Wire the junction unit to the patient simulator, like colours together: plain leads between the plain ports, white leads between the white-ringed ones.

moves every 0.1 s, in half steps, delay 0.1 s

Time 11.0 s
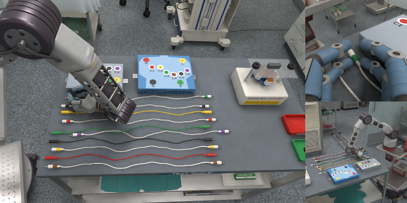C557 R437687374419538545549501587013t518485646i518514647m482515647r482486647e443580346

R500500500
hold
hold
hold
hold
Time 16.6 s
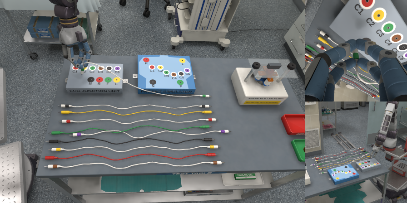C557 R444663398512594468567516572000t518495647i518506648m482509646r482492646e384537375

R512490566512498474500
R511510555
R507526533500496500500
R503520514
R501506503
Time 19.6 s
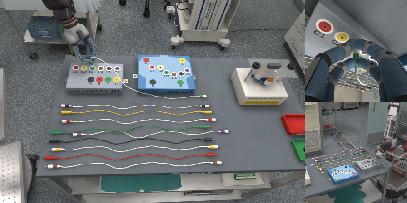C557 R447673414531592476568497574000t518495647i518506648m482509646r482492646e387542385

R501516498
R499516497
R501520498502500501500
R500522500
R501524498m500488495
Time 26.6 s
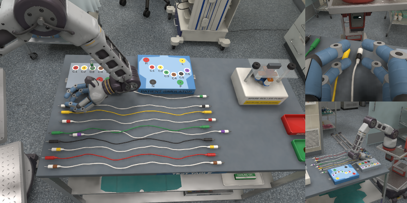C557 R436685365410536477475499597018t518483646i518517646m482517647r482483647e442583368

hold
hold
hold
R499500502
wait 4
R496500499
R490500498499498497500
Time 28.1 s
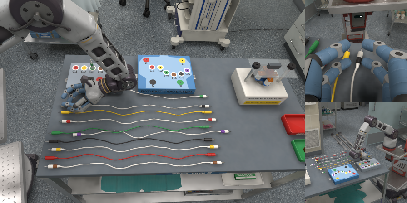C557 R433685364411538475473500596018t518483646i518517646m482517647r482483647e440580368

R500510500
R500512500
R500512500
R500512500
R500500500
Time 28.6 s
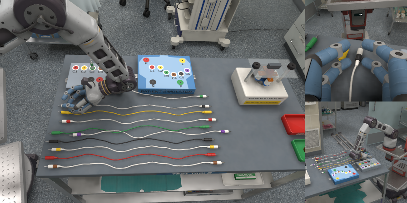C557 R433688364411538475473500596018t518483646i518517646m482517647r482483647e442583369

hold
hold
hold
hold
Rm500499499
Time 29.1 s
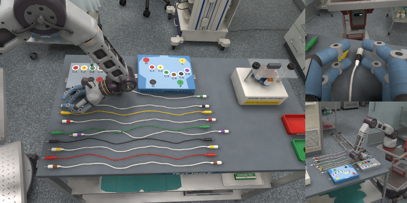C557 R433688364411538475473500596018t518483646i518517646m482517647r482483647e442582369

Rt500501500i500499500m500497499r500502500
Rt500504500i500495500m500494500r500505500
Rt500504500m500496500r500506500
R500502500t500504500i500495500m500495500r500506499
Rt500504500i500495500m500495500r500506499
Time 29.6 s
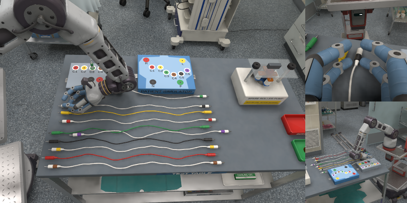C557 R433688364411538475473500596012t518487646i518514647m482513647r482486647e442582369

Rt500504500i500495500m500495500r500506500
Rt500504500i500495500m500494500
Rt500504500i500495500m500499499r500500499
Rt500504500i500496500m500499499r500500499
Rt500501499i500497498m500493497r500507497
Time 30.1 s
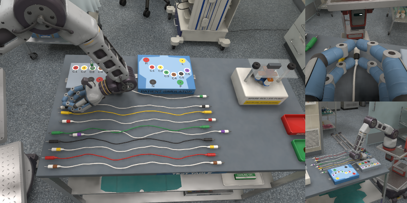C557 R433688364411538475473500596000t518492646i518507647m482510648r482490647e442582369

Rt500504497i500492495m500488495r500512496
Rt500502499i500496498m500492498r500508498
Rt500503499i500495498m500491497r500508497
Rt500506498i500491496m500486495r500513495
Rt500508496i500488494m500484493r500515493
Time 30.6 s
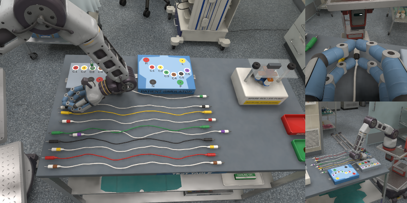C557 R433688364411538475473500596000t518493646i518506646m482510647r482492647e442582369

hold
Rm500484493
R503494499
R504476500502500494500
R508456503499500487500
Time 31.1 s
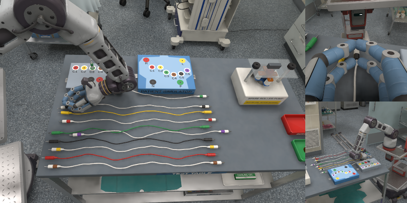C557 R433687364411538475473500596000t518494646i518505646m482509647r482492647e441582369

R511438506493498478500
R511436510489498472500
R507446511484498468500
R504460512481500470500
R501466513481500470500
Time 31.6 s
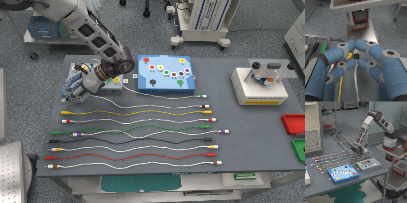C557 R436673366421554471474513596000t518494646i518505646m482509647r482492647e429565369

R501468513481500470500
R501466513482502468500
R503468516485504467500
R502468518487504467500
R504470518489504466500
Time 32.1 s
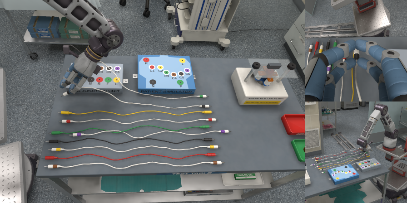C557 R437665369438569463481533592000t518494646i518505646m482509647r482492647e414552371

R501470520489504466500
R502470522492504465500
R505474525494506466500
R507474526495508466500
R509478527496508464500
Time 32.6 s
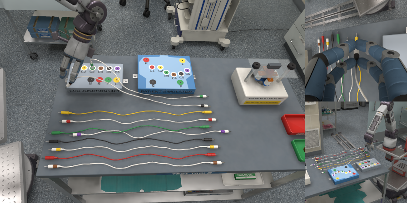C557 R438657375461582458498545589000t518494646i518505646m482509647r482492647e398542370

R512480530498508465500
R517484534500510466500
R519486535502510467500
R518486537504512465500
R522490538506514466500
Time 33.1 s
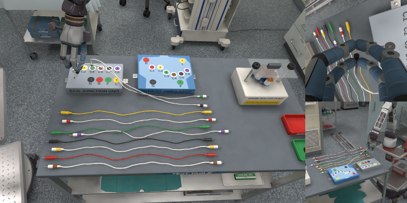C557 R443652384488590459523543587000t518494646i518505646m482509647r482492647e387537370

R524492539506514466500
R528496540507516469500
R528496540511516470500
R530500541513518471500
R530502541515518471500
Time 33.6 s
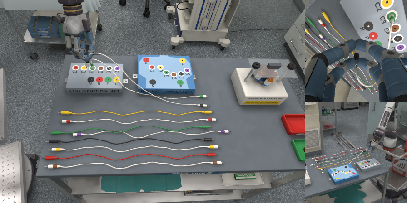C557 R451650396511593466546526585000t518494646i518505646m482509647r482492647e383536371

R533506544514518473500
R533508544516520474500
R534524547515518478500
R537546550511514487500
R533560542506510496500
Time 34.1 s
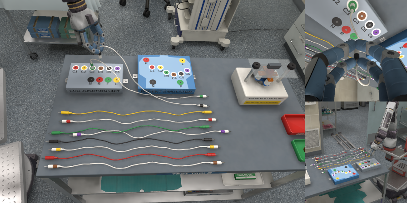C557 R460652408529593475564501577000t518494646i518505646m482509647r482492647e384537375

R519556524499504502500
R507540509497500503500
hold
hold
R498500499
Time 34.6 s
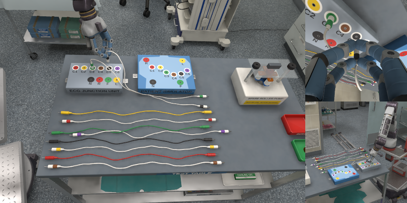C557 R465664414528593475568500574000t518494646i518505646m482509647r482492647e393544383

hold
R500500500
hold
R500504500499500502500
R500510500499500504500
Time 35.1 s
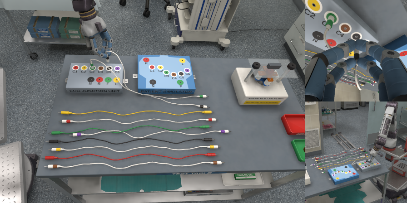C557 R465664414528593475568500574000t518494646i518505646m482509647r482492647e393544383

R500512500499500504500
R500510500499500504500
R500510500
R500512500
R500512500
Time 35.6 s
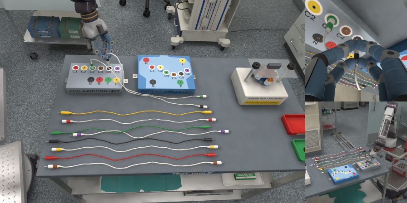C557 R464667414525593474568503574000t518494646i518505646m482509647r482492647e395545385

R500512500
R500512500
R500512500
R500510500
R500510500
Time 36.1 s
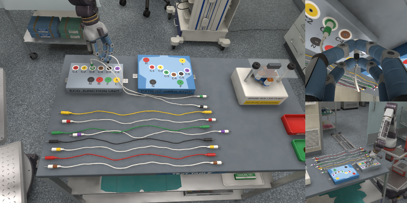C557 R464671414525593474568503574000t518494646i518505646m482509647r482492647e397547386

R500510500
R500512500
R501514498
R501518498t500504499i500493498m500489496r500509497
R501522498i500493497
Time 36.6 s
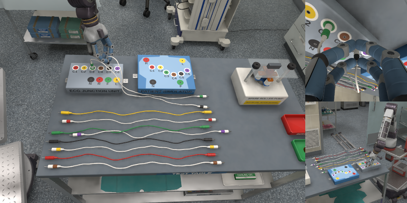C557 R465672414526593474568502574000t518494646i518505646m482509647r482493646e397547387

R498526499t500504498i500493497
R497530497
R501500498499500502500
hold
R501504498
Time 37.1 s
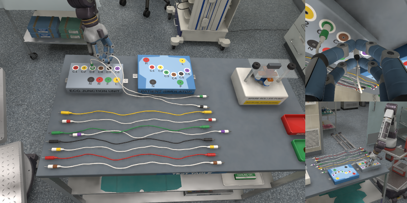C557 R465672415527592473567503574000t518493646i518505646m482510647r482493646e397548387

Rt500505498i500492496m500488495r500512495
R498500499502500501500t500506497i500490495m500487494r500513494
Rt500507497i500489495m500485494r500514494
Rt500505498i500492497m500488495r500511495
R500500500i500493497m500489496r500510496
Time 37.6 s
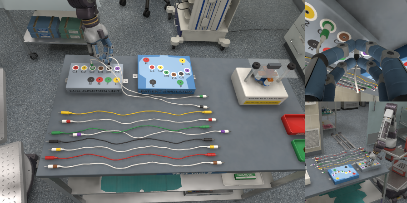C557 R465673414526593473567502574000t518493646i518505646m482508647r482492647e398548387

R498498499499500502500m500490496
R498492499
R500488500i500492496m500489495r500512495
R500488500t500506497i500491496m500489495r500511495
R503492499t500507497i500489495m500488495r500512495
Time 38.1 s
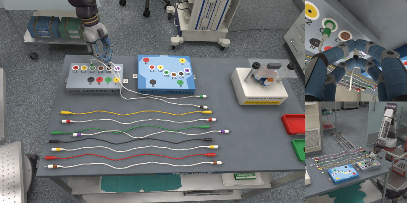C557 R464671414525593473567503574000t518493646i518505646m482506646r482494646e397547387

Rt500508497i500488495m500487494r500513494
R503500499
R503500499t500502499i500497499m500496498r500504498
R503504499
R500508500i500497498r500504498
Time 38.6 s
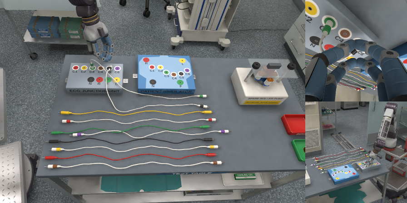C557 R465670414525593473567503574000t518493646i518505646m482506647r482495646e397547386

R500508500r500504498
R500506500
R500506500m500496498
Rt500502499
R500504500r500504498
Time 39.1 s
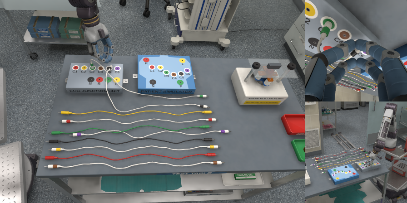C557 R465672414525593473567503574000t518493646i518506646m482507646r482494646e398547387

R500506500
R500506500
R500504500
R500504500
R500504500
